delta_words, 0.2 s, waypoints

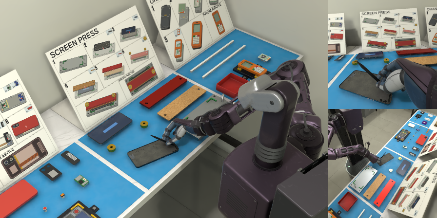R 13 1068 1054, -63 71 -30, -46 -3 89, 2, tips 13 32 104, 21 46 105, 4 46 104, -8 34 49, -17 32 45. Base. Camera 1105, 0 66 75, 100 0 0

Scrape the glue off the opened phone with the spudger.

R right 0 close 2t503523490i497489495m500490495r500500500l501500500
